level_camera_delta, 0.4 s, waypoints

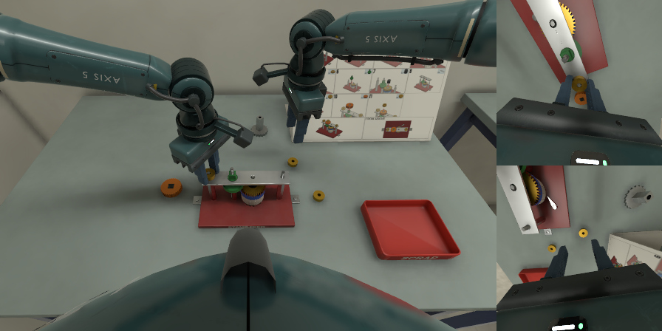R 108 371 421, 1 100 0, -18 0 98, 46. L -85 401 317, 0 100 0, -57 0 -82, 26. Base. Head 0 50. Camera 512, 0 76 64, 100 0 0

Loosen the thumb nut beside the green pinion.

R498487498500519500500 L500500500500387500490 B500500500
